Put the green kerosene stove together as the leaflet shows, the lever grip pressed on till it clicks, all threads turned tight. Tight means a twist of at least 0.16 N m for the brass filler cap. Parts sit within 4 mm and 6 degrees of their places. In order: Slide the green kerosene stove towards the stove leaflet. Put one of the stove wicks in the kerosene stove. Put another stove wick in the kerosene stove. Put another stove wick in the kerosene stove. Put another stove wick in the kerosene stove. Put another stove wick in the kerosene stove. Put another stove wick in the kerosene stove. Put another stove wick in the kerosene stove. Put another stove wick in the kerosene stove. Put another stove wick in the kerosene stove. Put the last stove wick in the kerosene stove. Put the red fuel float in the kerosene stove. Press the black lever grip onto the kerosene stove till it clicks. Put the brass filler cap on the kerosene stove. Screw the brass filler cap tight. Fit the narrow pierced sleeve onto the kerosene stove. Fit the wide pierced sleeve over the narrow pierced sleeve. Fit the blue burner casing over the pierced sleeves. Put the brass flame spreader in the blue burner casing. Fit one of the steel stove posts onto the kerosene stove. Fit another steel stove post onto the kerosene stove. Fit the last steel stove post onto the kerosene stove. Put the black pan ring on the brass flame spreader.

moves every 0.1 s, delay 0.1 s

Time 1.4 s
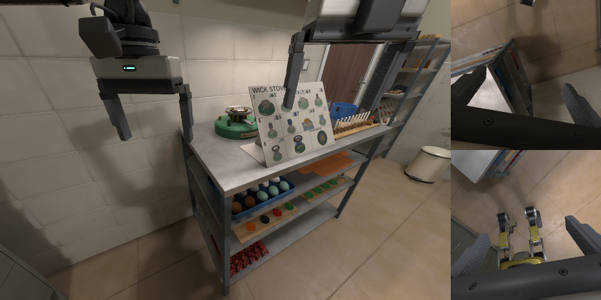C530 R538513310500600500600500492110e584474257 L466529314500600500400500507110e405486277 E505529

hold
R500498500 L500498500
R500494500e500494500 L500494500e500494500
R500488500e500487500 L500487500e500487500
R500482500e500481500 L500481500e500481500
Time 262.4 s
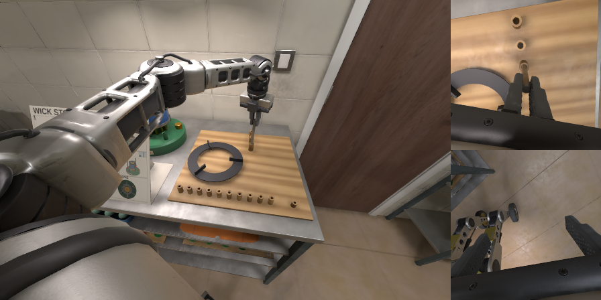C541 R606568222500600500584500446110e604541156 L528581386509599515586500450011e465525335 E533541

L500498500
L500488500500500500495
L500475500
L500461500
L499452500500501500500
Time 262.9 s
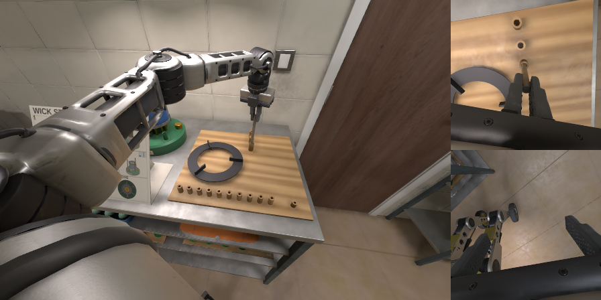C541 R606568222500600500584500446110e604541156 L528574386509599515586500450011e465523335 E533541

L494448500500502500500
L486452500500505500500
L470468501500510500500
L456486502500516500500
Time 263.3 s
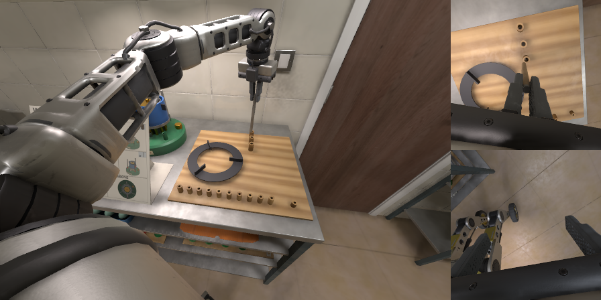C541 R606568222500600500584500446110e604541156 L524553386510598515583500445011e464514334 E533541

L448498504500518500500
L447502503500519500500
L448503502500519500500
L448502502500519500500
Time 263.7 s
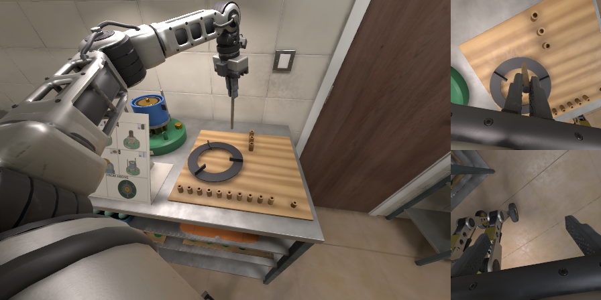C541 R606568222500600500584500446110e604541156 L502552387513598512566500425011e445514334 E533541

L447502503500519500500
L447502503499519500500e466503490
L447502502499519501500
L448502502500519501500
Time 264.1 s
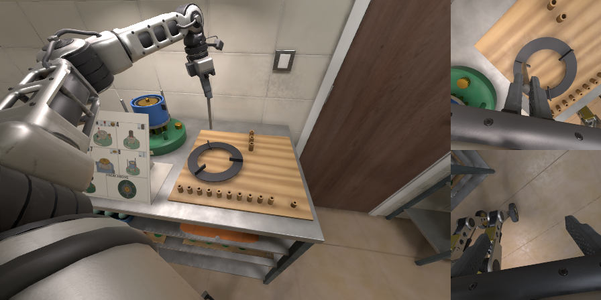C541 R606568222500600500584500446110e604541156 L480553388516598507542500409011e428516331 E533541

L448503502500519500500
L447502503500519500500
L447502503500519500500
L447502502500519500500
